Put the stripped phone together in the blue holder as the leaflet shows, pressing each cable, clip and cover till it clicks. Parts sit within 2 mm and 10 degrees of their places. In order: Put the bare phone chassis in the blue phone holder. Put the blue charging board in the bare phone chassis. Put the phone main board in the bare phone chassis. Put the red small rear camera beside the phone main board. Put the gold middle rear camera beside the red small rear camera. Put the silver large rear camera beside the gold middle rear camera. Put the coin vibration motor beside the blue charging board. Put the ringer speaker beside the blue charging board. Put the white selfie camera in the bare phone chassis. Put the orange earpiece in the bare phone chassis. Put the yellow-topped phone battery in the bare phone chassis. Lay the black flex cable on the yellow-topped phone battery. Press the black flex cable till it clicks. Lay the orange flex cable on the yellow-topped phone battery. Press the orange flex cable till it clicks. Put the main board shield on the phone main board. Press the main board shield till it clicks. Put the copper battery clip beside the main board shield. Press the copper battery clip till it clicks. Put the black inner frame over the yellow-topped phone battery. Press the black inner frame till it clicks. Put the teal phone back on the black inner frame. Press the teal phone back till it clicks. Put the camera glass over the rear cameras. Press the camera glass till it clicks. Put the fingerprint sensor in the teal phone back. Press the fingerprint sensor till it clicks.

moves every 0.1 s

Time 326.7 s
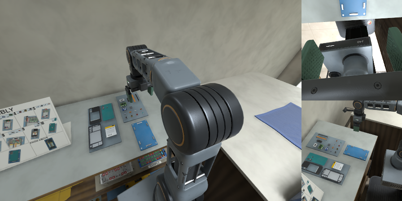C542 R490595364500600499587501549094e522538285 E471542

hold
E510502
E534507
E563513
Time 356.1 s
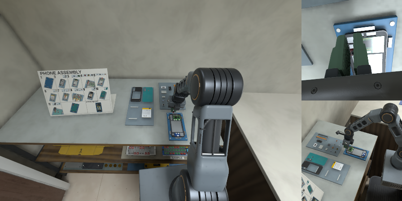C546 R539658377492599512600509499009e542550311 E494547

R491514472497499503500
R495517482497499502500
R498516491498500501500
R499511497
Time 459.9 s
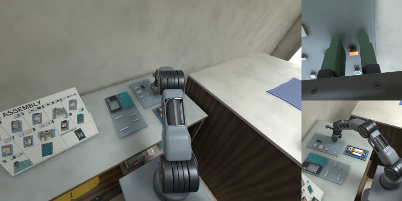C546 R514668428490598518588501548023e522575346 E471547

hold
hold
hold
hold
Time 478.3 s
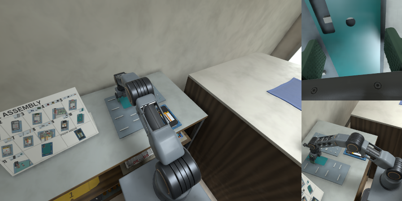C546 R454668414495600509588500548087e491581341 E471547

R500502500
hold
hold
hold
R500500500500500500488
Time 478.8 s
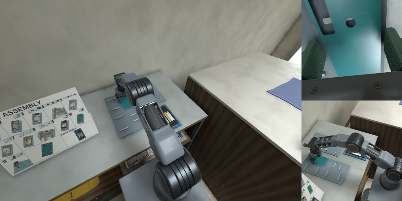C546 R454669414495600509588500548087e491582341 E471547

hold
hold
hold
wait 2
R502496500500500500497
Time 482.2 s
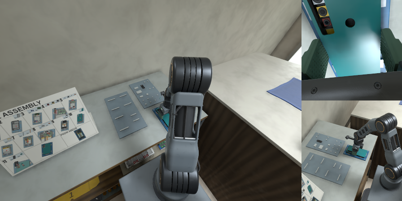C546 R528666375495600509588500548077e527547319 E471547

R497503505
R500503500
R500503500500500500504
hold
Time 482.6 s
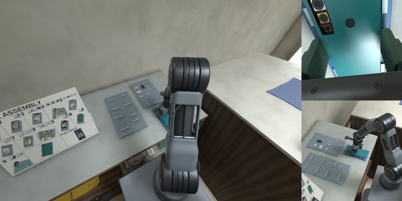C546 R528667376495600508588500548077e527548321 E471547

hold
R500498500
R500495500
R498495503
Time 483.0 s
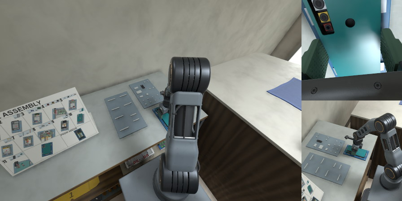C546 R528666376495600509588500548078e527548320 E471547

R497497506500500500490
R497499505500500500483
R499500502
hold
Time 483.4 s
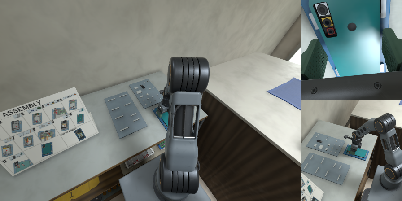C546 R527665377495600509588500548081e527548321 E471547

hold
hold
hold
hold
hold
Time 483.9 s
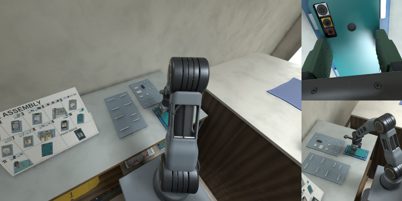C546 R527665377495599509588500548064e527548321 E471547

R500504500
R500507500
R500513500
R500517500
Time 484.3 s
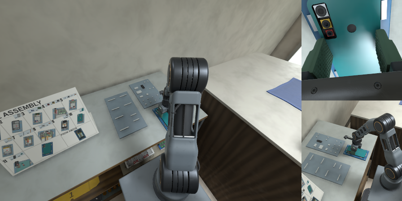C546 R527667378495599509588500548064e527549323 E471547

R500518500
R500516500
R500509500
R500501500
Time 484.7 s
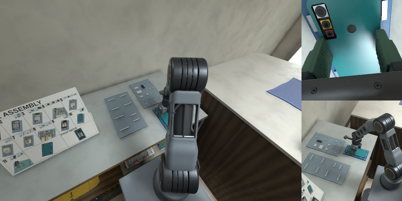C546 R527667378495600508588500548064e527549323 E471547

R500497499
R500495499
R500495500
hold
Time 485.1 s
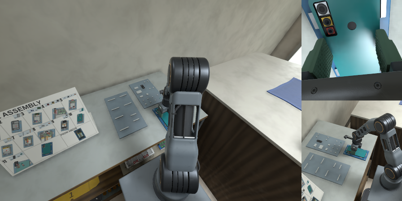C546 R527665377495600508588500548064e527548321 E471547

hold
hold
R498494505500500500466
R494489512501500500500
R486487525502500501500
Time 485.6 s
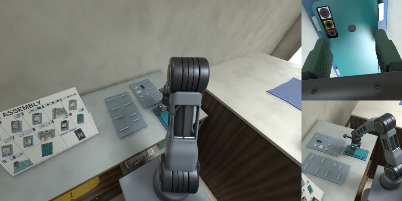C546 R526663380495599509588500548059e526548320 E471547

R478489537503499502500
R473492545503499502500
R472494548504500502500
R472496549505500503500
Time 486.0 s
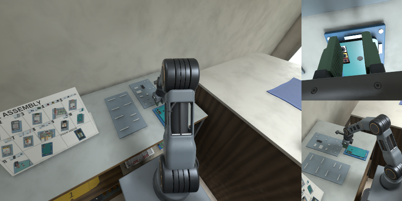C546 R516659397493599513588500548030e522553327 E471547

R472498549505500503500
R471500550505500503500
R471501550505500503500
R471502550505500503500
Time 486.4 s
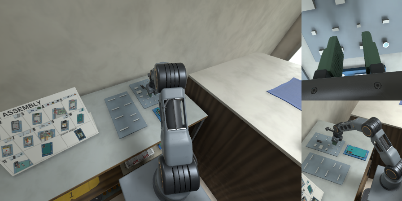C546 R504659418489597520588500548030e517563337 E471547

R472502549505500502500
R472503548505500502500
R473505548504500502500
R475507544504500502500
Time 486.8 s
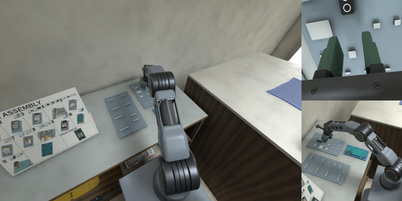C546 R492660438486596525587500548030e512580348 E471547

R479508538504500502500
R484510529503500502500
R489513521
R494513511
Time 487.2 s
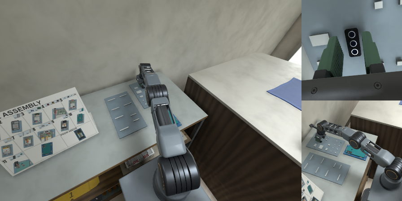C546 R485665451484595528587500549030e509603354 E471547

R498510504
R500504501
R501502501501501500500
hold
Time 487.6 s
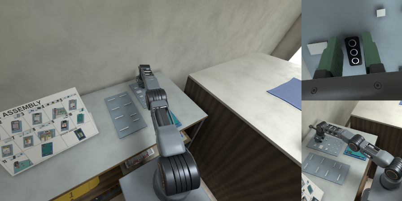C546 R485667452484594529588500548030e509607355 E471547

R500500500
R500500500500499500488
hold
hold
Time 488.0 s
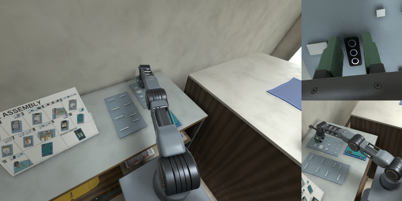C546 R485668452484594529587500549030e509607355 E471547

hold
hold
hold
R500498500
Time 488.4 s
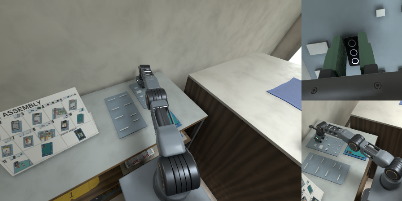C546 R485668452484594529587500549020e509607355 E471547

R501492497
R503485492500500500497
R508482483
R513484474
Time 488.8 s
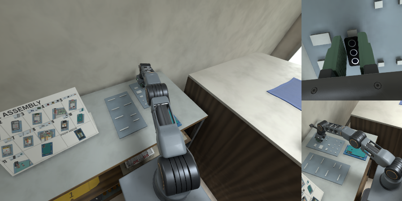C546 R486663448484594529587500548020e510594353 E471547

R516485466
R519488457
R522492451
R525496447
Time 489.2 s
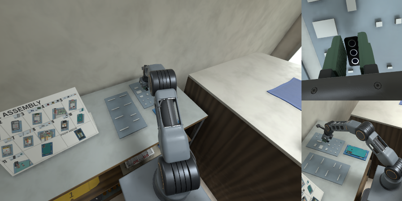C546 R494657432484594530588500548020e514570342 E471547

R525498447
R524500447
R524502448
R525504448
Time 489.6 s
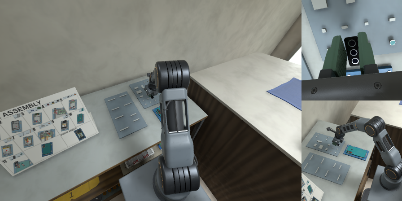C546 R504656410484594530588500548020e519555329 E471547

R524505450
R521507454
R518509461
R514513470
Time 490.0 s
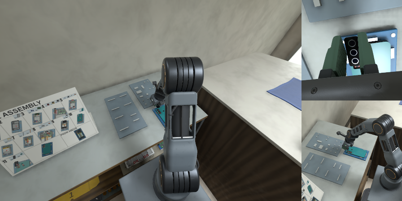C546 R513658391484594530588500548020e523547320 E471547

R510514480
R504513490
R501510496
hold
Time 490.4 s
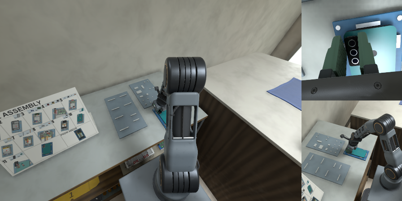C546 R516663385484594529588500548020e524548320 E471547

R500502500
hold
hold
R500501500
R500503500
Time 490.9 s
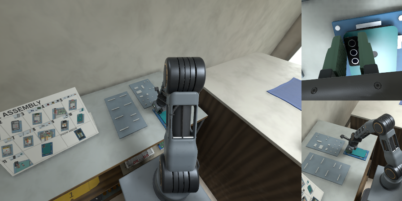C546 R516664385484594529588500548020e524548320 E471547

R500504500
R500503501500500500504
hold
hold
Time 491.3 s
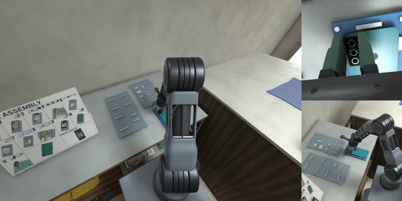C546 R516665385484594529588500548024e524548321 E471547

R500498500
R500495500
R499496501497500499500
R499499502494500497500
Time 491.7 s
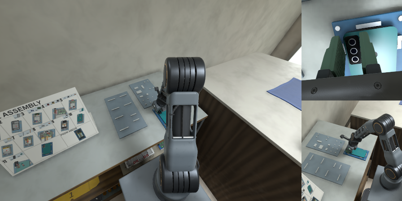C546 R515664386485595528588500548024e524548321 E471547

R499500502495500497500
hold
hold
R500500500500500500484
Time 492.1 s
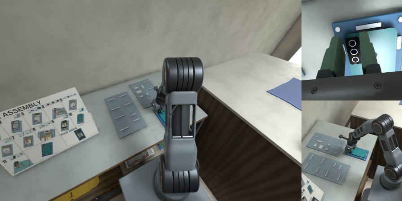C546 R515664386487596524588500548024e523549321 E471547

R500501500
hold
hold
hold
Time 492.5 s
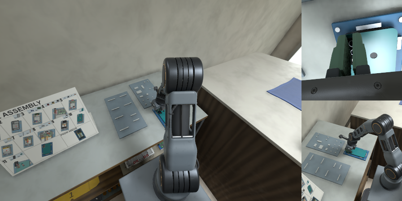C546 R515664386487596524588500548006e523549322 E471547

hold
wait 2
R500503500
R500507500
R499513501
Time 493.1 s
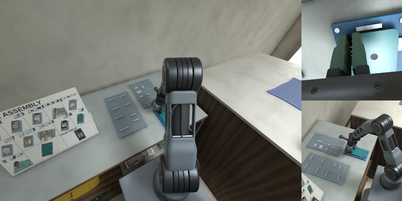C546 R515665386487596524588500548006e523549323 E471547

R499517502
R499518502
R499516502
R499509501
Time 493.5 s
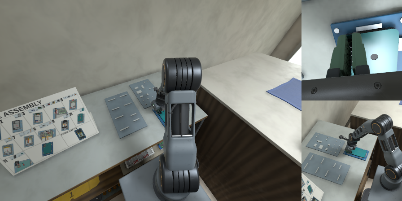C546 R515666387488596524588499548006e523550324 E471547

R499501500
R500497500500500501500
R500495500
hold
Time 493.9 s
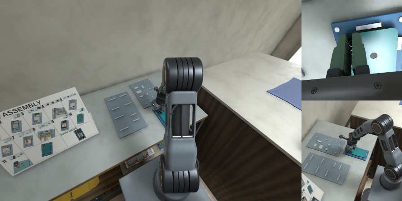C546 R515664386487596523588500548006e523549322 E471547

hold
hold
R500492503500500500514
R501486509
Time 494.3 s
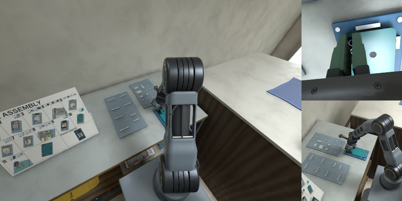C546 R515662387487596523588500548006e523548321 E471547

R503485524499500499500
R505489539498500499500
R507496548497500499500
R507502549497500498500
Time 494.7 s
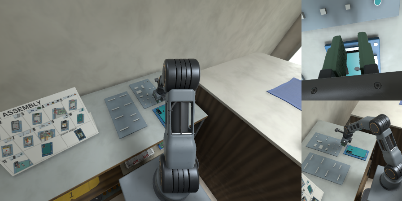C546 R517659403488597520588501548020e524552327 E471547

R507508546498500498500
R505512539499500499500
R504515527499500499500
R502517517
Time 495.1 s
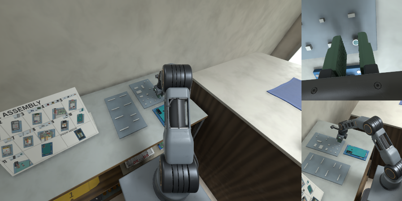C546 R519664417490598517588500548020e524564339 E471547

R501515508
R500510503
R500505500
hold
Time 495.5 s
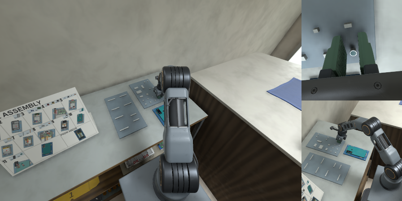C546 R520668419490598518588500548020e524568342 E471547

hold
hold
R500499500
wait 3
R500500500500501501489
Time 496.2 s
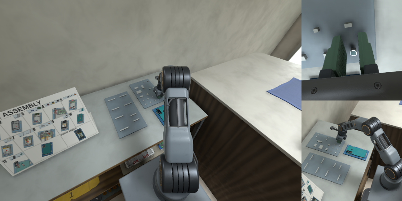C546 R519668418490598518588500548020e524567341 E471547

hold
R500500500500500500500
hold
hold
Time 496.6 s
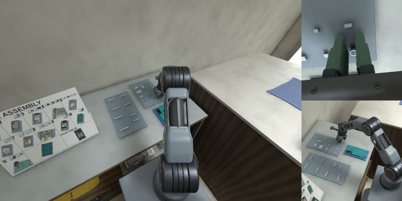C546 R519668418490598518588501548011e524567341 E471547

hold
R500500500500500500497
hold
R500495499
R500488497
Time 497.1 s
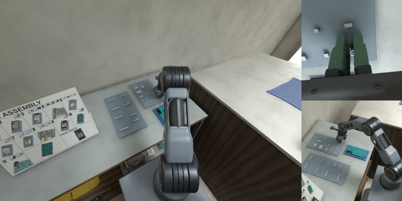C546 R519667418490598518588501548010e524567341 E471547

R502480488
R504476473
R505479460
R505488451
